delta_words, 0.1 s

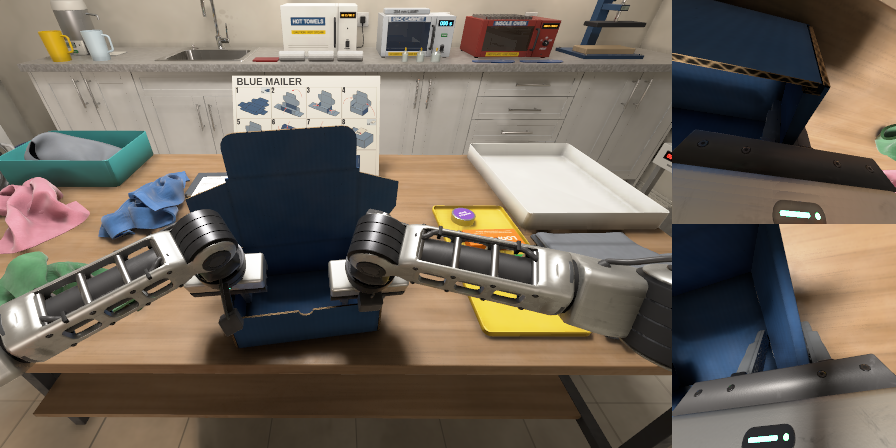R 42 439 378, -3 91 40, 99 -1 10, 46. L -167 442 385, -4 92 39, -100 0 -10, 10. Base. Camera 1271, 0 59 80, 100 0 0

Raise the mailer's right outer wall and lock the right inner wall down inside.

R left 1 up 1 away 4 ccw 1 close 3 L down 18 away 3 tipaway 1 tipleft 1 close 10
